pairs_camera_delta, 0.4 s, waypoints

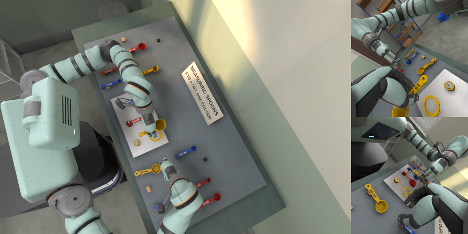R -35 198 724, -8 30 95, -41 -88 24, 24, tips 13 21 104, 18 58 106, 3 58 105. L -102 51 764, -8 30 95, -42 -88 24, 9, tips 13 -29 104, 17 -51 105, 3 -50 105. Base. Camera 898, 8 -29 -95

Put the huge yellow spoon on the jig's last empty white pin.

R: position x=-5 y=+2 z=-5 rotation rx=+0.3 ry=+0.5 rz=-0.1 grip=+1 thumb thumb_x=+0 thumb_y=+0 thumb_z=+0 index index_x=+0 index_y=+0 index_z=+0 middle middle_x=+0 middle_y=+0 middle_z=+0 | L: position x=-5 y=+2 z=-5 rotation rx=+0.3 ry=+0.5 rz=-0.1 grip=-9 thumb thumb_x=+0 thumb_y=-12 thumb_z=-4 index index_x=+0 index_y=+7 index_z=-2 middle middle_x=+1 middle_y=+5 middle_z=-2 | base forward=-25 left=-6 turn_left=+0.2
